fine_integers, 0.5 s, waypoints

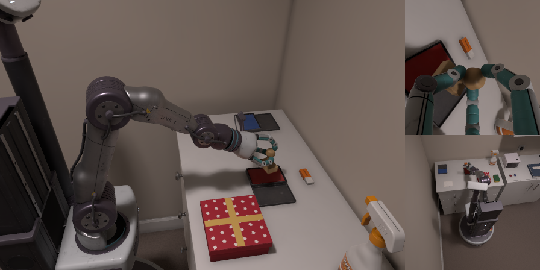R 536 70 917, 85 12 -51, 38 -82 43, 21, tips 0 -15 123, 16 9 123, -15 9 123. Camera 251 -542 1456, 12 80 -59, 99 -15 0
53579,6952,91733,24331,8471,14399,2068,0,-1545,12314,1595,921,12319,-1495,863,12274

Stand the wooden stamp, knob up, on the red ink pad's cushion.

54281,8865,88133,24258,8885,14668,622,0,-745,11914,495,321,11819,-495,363,11774
